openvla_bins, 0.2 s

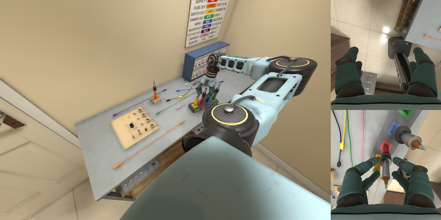R 250 -100 722, -6 71 70, 80 45 -39, 28, tips 19 -23 131, 19 22 131, -19 22 131, -19 -22 131. L -433 248 170, 0 65 76, 62 -60 51, 112, tips 19 66 131, 19 -66 131, -19 -66 131, -19 66 131. Base. Head -52 50. Camera 618, 0 -65 -76

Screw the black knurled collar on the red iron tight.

130 129 127 128 99 95 48 128 133 128 128 124 129 128 124 128 128 131 128 128 128 128 128 128 128 255 128 128 128 128 128 128 128 128 128 128 128 128 128 128 128 128 128
